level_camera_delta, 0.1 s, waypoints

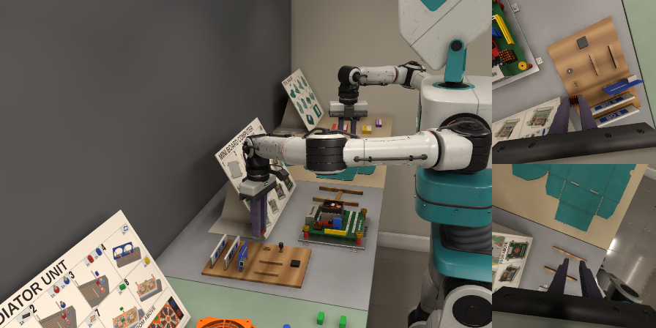R 342 554 1588, 0 100 0, 100 0 -9, 26. L 16 664 1197, -1 100 0, -52 0 -85, 21. Base. Camera 722, -1 36 93, 100 3 0

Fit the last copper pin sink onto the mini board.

R500500500501500500499 L565468519499538499479 B500500500
